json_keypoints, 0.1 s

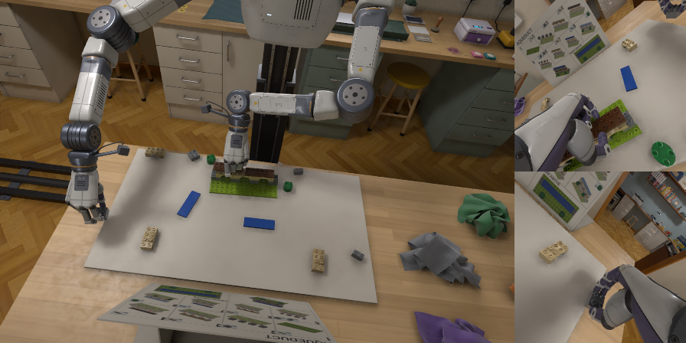R 619 -463 62, 0 0 -100, 99 14 0, 26, tips 16 24 124, 24 64 126, 7 66 125, -10 43 56, -22 42 51. L 406 -125 68, -5 -4 -100, -100 -7 6, 15, tips 17 -26 106, 18 -68 107, 6 -44 64, -10 -42 58, -22 -41 52. Base. Camera 1040 -44 851, -63 1 -78, -9 99 9
{"right": {"points": [618.6, -462.6, 182.0, 596.0, -466.2, 62.0, 641.2, -460.0, 62.0], "thumb": [15.5, 24.4, 124.1], "index": [23.6, 64.5, 125.7], "middle": [6.7, 65.7, 124.6], "ring": [-9.9, 43.0, 56.0], "little": [-22.0, 42.3, 50.8]}, "left": {"points": [412.2, -119.7, 187.7, 388.1, -126.3, 69.0, 423.5, -123.9, 67.0], "thumb": [17.2, -25.8, 106.4], "index": [17.7, -68.2, 107.0], "middle": [6.5, -44.3, 64.4], "ring": [-9.7, -41.8, 57.5], "little": [-21.6, -40.9, 52.3]}, "base": [0.0, 0.0, 0.000]}

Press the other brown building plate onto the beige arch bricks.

{"right": {"points": [618.4, -462.9, 181.9, 602.9, -465.5, 61.9, 633.7, -461.3, 61.9], "thumb": [18.7, 54.4, 113.3], "index": [21.5, 47.5, 119.8], "middle": [6.0, 53.2, 119.0], "ring": [-10.1, 42.4, 55.9], "little": [-21.4, 41.5, 51.4]}, "left": {"points": [412.9, -117.0, 183.7, 395.4, -123.6, 64.7, 415.7, -122.3, 63.4], "thumb": [17.6, -28.9, 105.0], "index": [18.1, -65.0, 105.9], "middle": [6.5, -44.3, 64.3], "ring": [-9.7, -42.0, 57.3], "little": [-21.3, -40.9, 52.3]}, "base": [0.0, -0.2, 0.000]}
